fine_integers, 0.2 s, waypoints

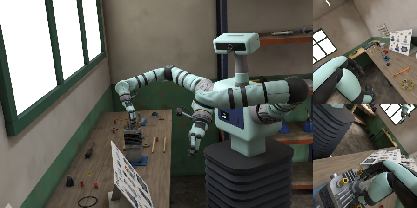R 376 -480 241, 0 0 -100, 16 99 0, 34, tips 13 16 104, 20 62 105, 5 63 105. L 548 403 414, 41 11 -91, -44 -85 -30, 13, tips 14 -21 91, 14 -57 91, 6 -36 62. Base. Camera 1076 1279 886, -42 -86 -28, -89 45 -7
37596,-48003,24065,2591,31261,15,3394,1255,1622,10416,2046,6212,10514,483,6340,10460,54843,40303,41358,-27761,7435,-5505,1262,1423,-2145,9090,1421,-5721,9148,557,-3614,6205,0,0,0

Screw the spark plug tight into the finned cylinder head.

37844,-48023,23973,-4387,31162,-89,3719,1254,1479,10415,2047,6353,10507,569,6446,10539,55008,40238,41289,-27762,7442,-5471,1290,1413,-2153,9089,1421,-5758,9162,558,-3643,6179,-2,4,-2
